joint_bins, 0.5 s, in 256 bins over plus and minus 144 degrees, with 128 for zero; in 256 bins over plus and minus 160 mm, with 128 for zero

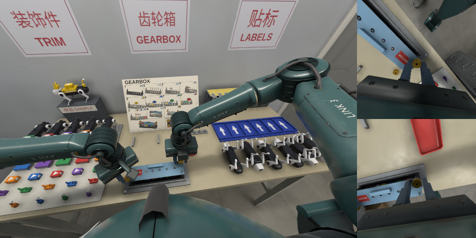R joints 99 22 -116 114 -92 66 -89, 359 -55 82, 0 0 -100, -1 -100 0, 31. L joints 79 48 -97 130 -106 84 118, 323 152 83, 1 1 -100, -56 83 0, 23. Torso joints 400. Base. Head -8 42. Camera 112 -12 535, 74 -10 -67, -14 -99 0

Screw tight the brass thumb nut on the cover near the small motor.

128 128 128 128 129 128 74 0 132 128 124 128 129 125 72 1 127 128 128 128 128 128
